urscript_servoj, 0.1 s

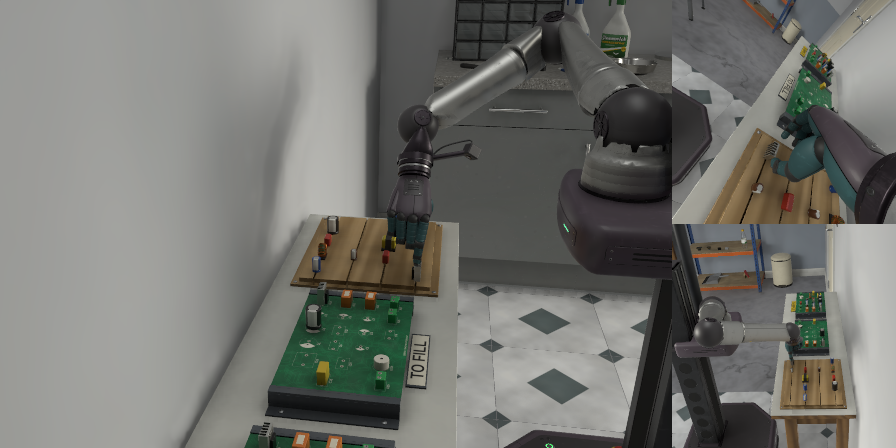R joints 75 76 71 116 -44 49 -74, 389 -10 51, 0 3 -100, 1 100 3, 21, tips 15 21 124, 15 72 125, 7 43 74, -10 40 66, -21 39 60. Torso joints 643. Base. Camera 347 1111 586, 15 -91 -39, -99 -17 -1
servoj([1.3063, 1.3208, 1.2452, 2.0265, -0.7612, 0.8542, -1.3001])
rq_move(199)
set_thumb([0.015, 0.021, 0.124])
set_index([0.015, 0.072, 0.125])
set_middle([0.007, 0.043, 0.074])
set_ring([-0.010, 0.040, 0.066])
set_little([-0.021, 0.039, 0.060])
set_torso([0.643])
set_base([0.000, 0.000, 0.0000])

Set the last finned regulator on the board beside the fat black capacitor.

servoj([1.3035, 1.3277, 1.2346, 2.0247, -0.7682, 0.8475, -1.3036])
rq_move(197)
set_middle([0.006, 0.043, 0.074])
